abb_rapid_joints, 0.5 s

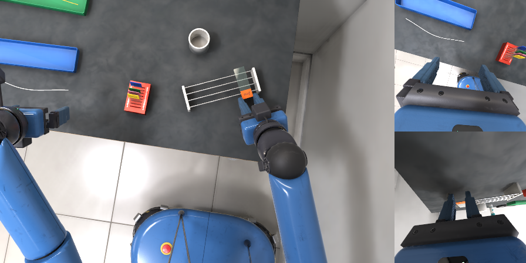R joints -19 5 86 5 -49 -8, 579 -25 880, 61 29 -74, -42 91 1, 26. L joints 31 6 111 7 -100 159, 472 416 980, 30 4 -95, 12 -99 0, 94. Torso joints 775. Camera 406 75 1749, 10 1 -100, 15 -99 0
T_ROB_R: MoveAbsJ [-19.2,4.8,85.6,5.4,-48.6,-7.6], vmax, fine, tool0;
T_ROB_R: g_MoveTo 25.7;
T_ROB_L: MoveAbsJ [30.8,6.3,110.6,7.3,-100.5,158.5], vmax, fine, tool0;
T_ROB_L: g_MoveTo 94.0;
Set_torso [774.8];

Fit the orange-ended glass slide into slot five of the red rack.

T_ROB_R: MoveAbsJ [-19.2,4.9,85.9,5.3,-49.0,-7.5], vmax, fine, tool0;
T_ROB_R: g_MoveTo 20.7;
